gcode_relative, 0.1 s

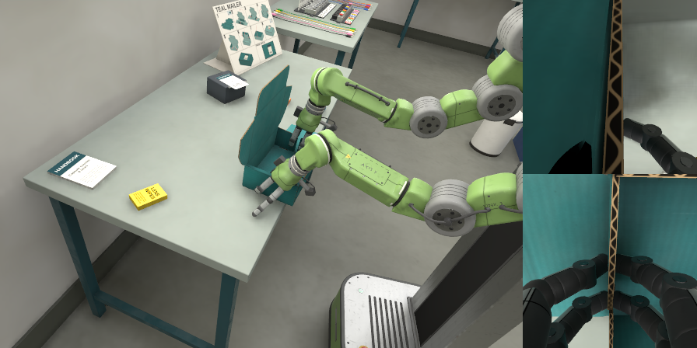R 546 -238 833, 16 -4 -99, 22 98 0, 0, tips 19 -6 145, 18 6 145, -18 6 144, -18 -6 145. L 617 -8 815, 47 -19 -86, 33 94 -3, 126, tips 18 99 131, 18 -107 124, -18 -4 144, -18 17 142. Base. Camera 596 739 1506, 4 -76 -65, -98 -17 13

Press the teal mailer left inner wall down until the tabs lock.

T1 G91 G1 X0.1 Y0.7 Z-0.2 A-0.6 B-1.4 C0.0 S0.0
T2 M100 (thumb) 0.1 1.9 -1.0
